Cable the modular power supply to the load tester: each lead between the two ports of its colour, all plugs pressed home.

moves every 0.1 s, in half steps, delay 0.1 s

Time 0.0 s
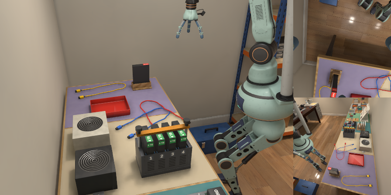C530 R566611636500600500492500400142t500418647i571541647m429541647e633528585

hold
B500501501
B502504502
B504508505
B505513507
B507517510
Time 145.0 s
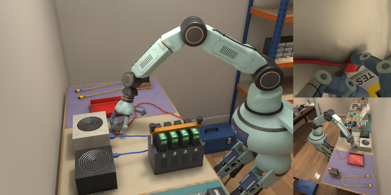C530 R466685496474591468443459429032t500529603i520511648m482510647e548571509

Ri495497501m505497501
R497504501m506497500
hold
Ri494497500m507497499
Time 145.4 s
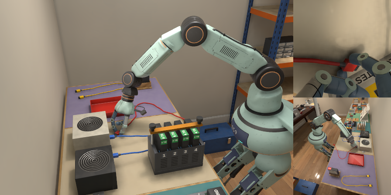C530 R466685496474591468443459429029t500529603i519511650m486508649e548571509

Rm507497499
hold
Ri493497499
hold
hold
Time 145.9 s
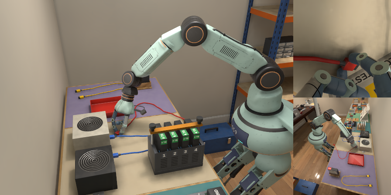C530 R466685497474591468443459429027t500529603i519510651m487507650e548571509

Ri499501499m511494495
hold
hold
Rm509495496
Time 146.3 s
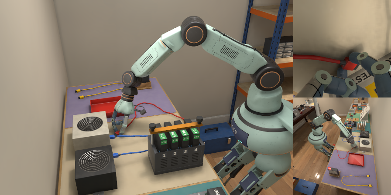C530 R466685497474591468443459429027t500529603i521510651m489507649e548571509

Ri496500499m507495496
Ri497500499
hold
hold
Ri498500499m507496497
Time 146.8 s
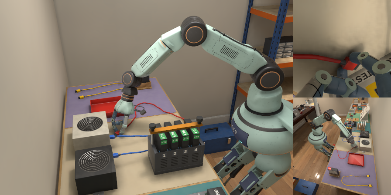C530 R466685497474591468443459429027t500529603i522510650m490507649e548571509

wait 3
R508488501501502498500i498500499
R513470504501508498500
R508466507501524498500m505498498
R504478506501540496500m505499498
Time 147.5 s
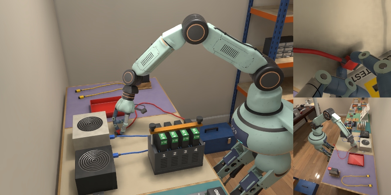C530 R468681498473591470439459432026t500529603i523511650m492504648e551566509

R500484506503550497500i497499498m506499497
R498486506503554497500
R494486504501556496500m507499497
R491486501501554498500
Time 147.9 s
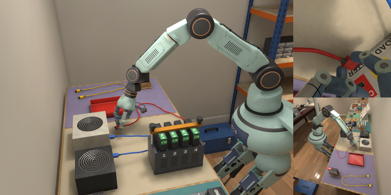C530 R467677499466593483417462459026t500529603i524510649m493503647e554562505

R489490501501548498500
R488492498501538498500
R482494496501524498500
R477496494501512498500
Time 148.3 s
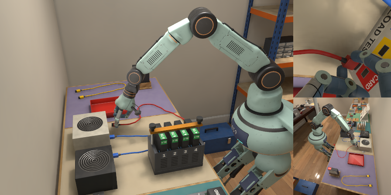C530 R465675500464593495408464487026t500529603i525510649m493504647e554562502

R485500495
hold
hold
hold
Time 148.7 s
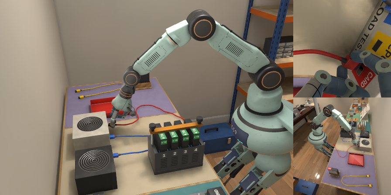C530 R462675499465594497407465490026t500529603i525510649m493504647e553563502

hold
hold
hold
hold
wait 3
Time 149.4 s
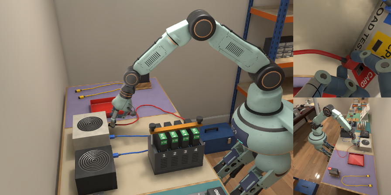C530 R462675499465594497407465490026t500529603i525510649m493504647e553563502

hold
hold
hold
hold
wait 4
